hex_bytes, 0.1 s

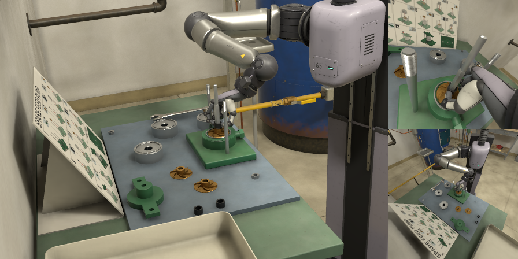R 18 576 1286, -26 88 -39, -83 0 56, 12, tips 15 22 90, 15 55 92, 6 38 53, -8 36 47. Base. Camera 658, -3 41 91, 100 8 0

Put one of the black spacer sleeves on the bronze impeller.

8707FD730800800800B427E47A57FF7E88718008007F38348007F3834800800800
